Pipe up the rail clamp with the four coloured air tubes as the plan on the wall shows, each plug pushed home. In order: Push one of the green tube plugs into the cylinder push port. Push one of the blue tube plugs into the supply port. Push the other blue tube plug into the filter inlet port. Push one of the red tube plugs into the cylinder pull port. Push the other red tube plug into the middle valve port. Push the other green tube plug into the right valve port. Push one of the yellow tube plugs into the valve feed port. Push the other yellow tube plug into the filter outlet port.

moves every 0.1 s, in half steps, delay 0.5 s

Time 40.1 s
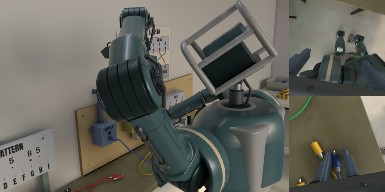C516 R535671591526593525569500428025e587584569 L497561432500600500563500578110e497529360

hold
hold
hold
R496500503500500500476
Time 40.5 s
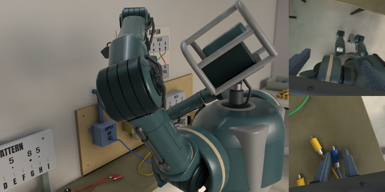C516 R534671589526593525569500428025e586585569 L497561432500600500563500578110e497529360

R493500505
R495500505
R498500502
hold
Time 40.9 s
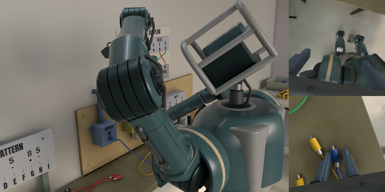C516 R534671589526593525569500428025e586585569 L497561432500600500563500578110e497529360

hold
hold
hold
R500474500
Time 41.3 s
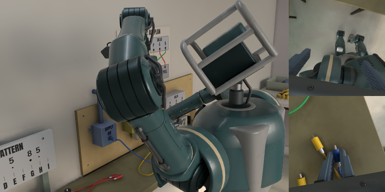C516 R533671590526593525569500428014e585585569 L497561432500600500563500578110e497529360

R498448498500496500500
R487434494500474500500
R476436492500452500500
R470450491500440500500
R468464489500436500500
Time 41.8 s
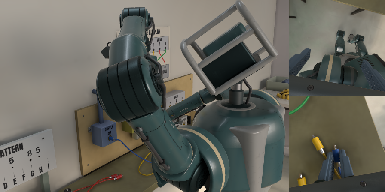C516 R533671590526593525569500428014e586584569 L497561432500600500563500578110e497529360

R465472487500436500500e508478497
R464474488502436500500e506482497
R463476484502436498500
R463474484500436500500
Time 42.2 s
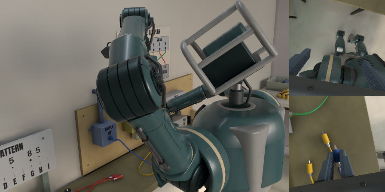C516 R529657589518593530585500447014e590578569 L497561432500600500563500578110e497529360

R461472482500436500500
R456468477500436500500
R447462472500436500500
R442456469500438500500
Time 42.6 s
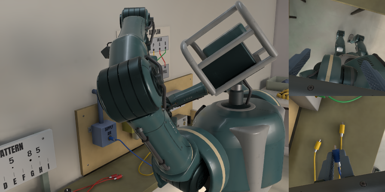C516 R522651586502593536600500494014e592575569 L497561432500600500563500578110e497530360

R440454469500446500500
R446460470500456498500e473480494
R458468477500468498500
R471478485500478500500
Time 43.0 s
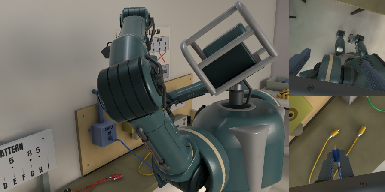C516 R512644581485593533591500542014e593573568 L497561432500600500563500578110e497530360

R487490492
hold
R500500500500500500500
hold
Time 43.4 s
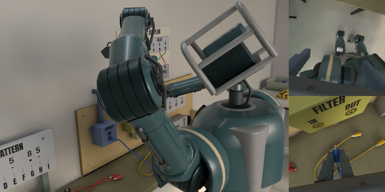C516 R500635575474593525569500573014e588569567 L497561432500600500563500578110e497529360

hold
R497500507
R494502513
R489502522
R485502529
R482502527
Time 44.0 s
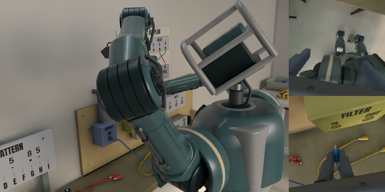C516 R497633573472593523564500577014e587569567 L497561432500600500563500578110e497529360

R481502521
R482500515
R487498510
R493498505
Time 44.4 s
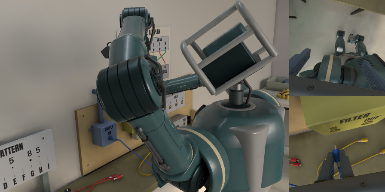C516 R495633577472593523564500577014e585570567 L497561432500600500563500578110e497529360

hold
hold
hold
R497500505502500502500
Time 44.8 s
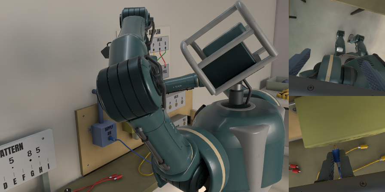C516 R492633581472593523564500577014e581571567 L497561432500600500563500578110e497529360

R495500505
R489500510503500504500
R486500512
R482500515
R479500518503500504500
R481502517
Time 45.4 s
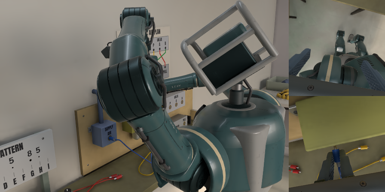C516 R491633581473593523564500577014e581571567 L498560432500600500563500578110e497529360

hold
hold
hold
R489502508503500504500
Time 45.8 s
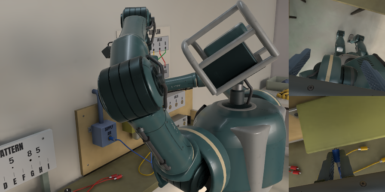C516 R490633582473594523564500577014e579571566 L498560431500600500563500578110e497529360

R495502505502500502500
R498502500
R502502498500500500500
hold
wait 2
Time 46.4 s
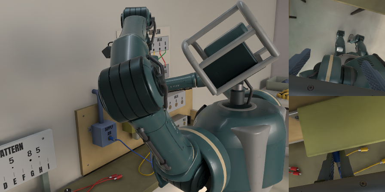C516 R490633583473593523564500577014e579571566 L498560432500600500563500578110e497529360

R500502498500500500516
hold
R500502500
hold
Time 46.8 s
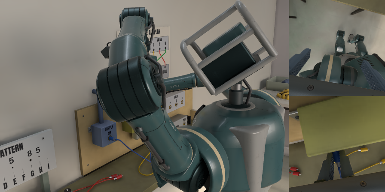C516 R490633583472593523564500577014e580571566 L497561432500600500563500578110e497529360

hold
hold
hold
hold
R509478490
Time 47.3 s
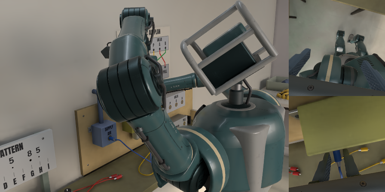C516 R490633582472593523564500577030e580571566 L497561432500600500563500578110e497529360

R521458480500504500500
R537456466500526502500e530466495
R549468453503548504500
R549482451503558504500
R545494454502562502500
R543500454502562502500
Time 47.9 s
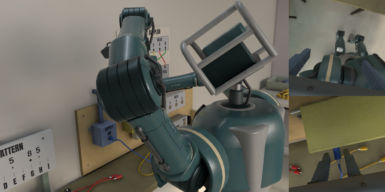C516 R492629580473593524564500576030e582569566 L497561432500600500563500578110e497529360

R541502453504562501500
R537504453504562501500e469478487
R533504452502562502500e465478486
R523504458502554500500
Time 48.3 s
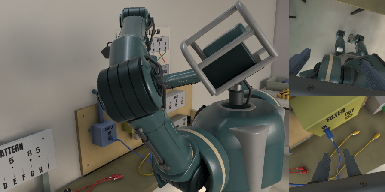C516 R503624570483592535589500545030e586563565 L497561432500600500563500578110e497530360

R513504465502542500500
R506504473502532500500
R503502481500522500500
R501502492500512500500
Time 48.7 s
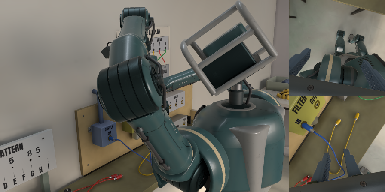C516 R511625560500591542600500499030e580558562 L497561432500600500563500578110e497529360

hold
R500500500
hold
hold
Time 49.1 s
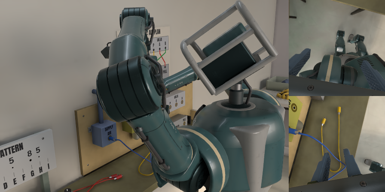C516 R513625554511590542597500474030e574557560 L497561432500600500563500578110e497529360

B500504500
B500509500
B501516500
B501522499
B501527499
B501530499
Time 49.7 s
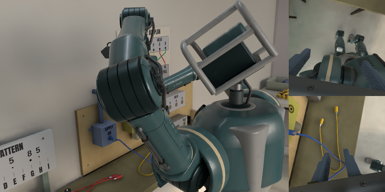C516 R513625554512590542596500472030e573557560 L497561432500600500563500578110e496529359

B501532500
B501534500
B501534499
B501533499
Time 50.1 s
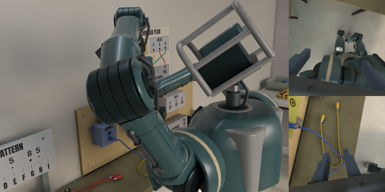C516 R508625548512590542596500472030e567557553 L492561426500600500563500578110e490529353

B501530499
B500526499
B500522500
B501517500
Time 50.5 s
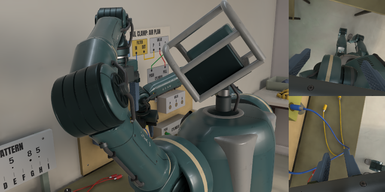C516 R499625537512590542596500472030e558557542 L483561415500600500563500578110e481529342

B501510500
hold
hold
hold
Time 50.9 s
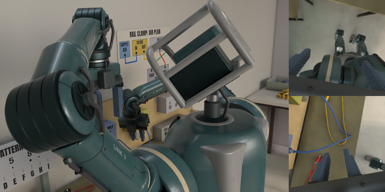C516 R491625527512590542596500472030e550557533 L474561405500600500563500577110e473529333

hold
hold
hold
hold
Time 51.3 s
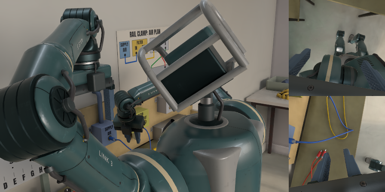C516 R488625525512590542596500472030e549557531 L472561403500600500563500578110e471529331

R488520500500514500500
R474542502502528500500
R458562503504542497500
R450574502504552497500
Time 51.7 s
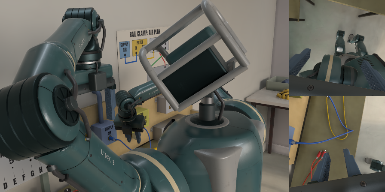C516 R488625525512590542596500472030e549557531 L472561403500600500563500578110e471529331

R448582503502556498500
R448582503502556500500
R454572502504550499500
R464558500502540500500
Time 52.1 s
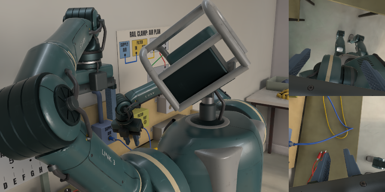C516 R484631525519590540591500458030e539562529 L472561403500600500563500578110e471529331

R473540498502528500500
R482528499502518500500
R490514500500510500500
R496504501
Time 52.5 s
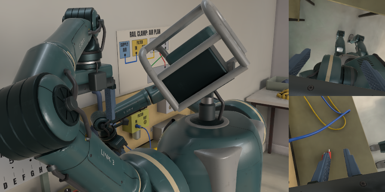C516 R473649525536588531566499425030e521576522 L472561403500600500563500578110e471529331

hold
hold
R507510527507472505495
R514520550514448510500
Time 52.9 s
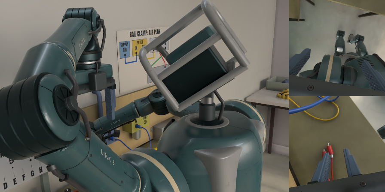C516 R468657525542587524550500413030e515583517 L472561403500600500563500578110e471529331

R526528546512462510500
R532530531507488507500
R526534520502498502500
R516536512498500498500
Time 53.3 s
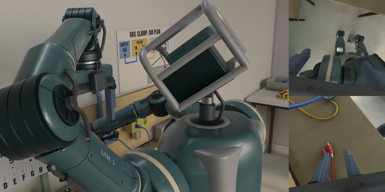C516 R468658527539588529556502417029e516582519 L472561403500600500563500578110e471529331

R507532505495500495500
R500524502495500495500
R493516495495500497500
R486506490497500496500
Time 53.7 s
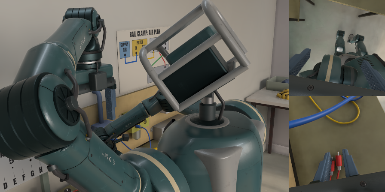C516 R474665535529587540569510428025e524581525 L472561403500600500563500578110e471529331

R486500488
R484500488498500498500
R484502488495500497500
R486502490495500495500
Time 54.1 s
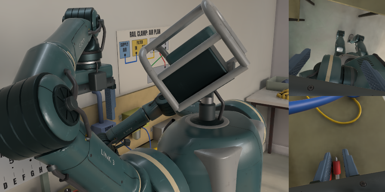C516 R474670535532587537569505428025e522586524 L472561403500600500563500578110e471529331

R491504493495500497500
R496506499
hold
hold
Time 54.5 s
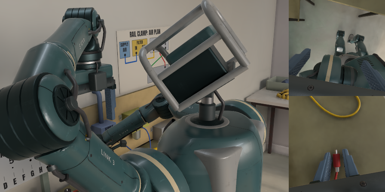C516 R471670533534587535569502428025e519587521 L472561403500600500563500578110e471529331

hold
hold
R498500502500500500475
R497500505
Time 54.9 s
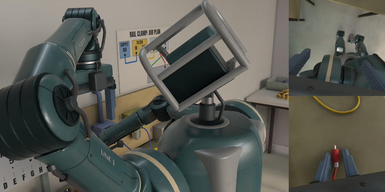C516 R470671532535588533569500428025e517589520 L472561403500600500563500578110e471529331

R497500505
hold
hold
hold
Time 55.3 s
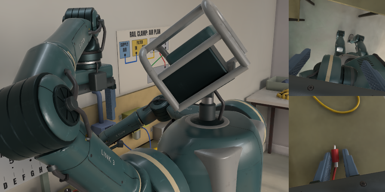C516 R469671532535588533569499428024e517589520 L472561403500600500563500578110e471529331

hold
R506478489502492502500e509470507
R513454478502482502500
R517428467500474500500
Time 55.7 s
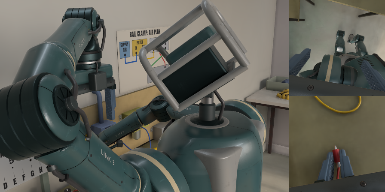C516 R469671533535588533569499428014e517589520 L472561403500600500563500578110e471529331

R514410461500468500500
R504400463500464500500
R496398466498462500500
R490396467500460502500
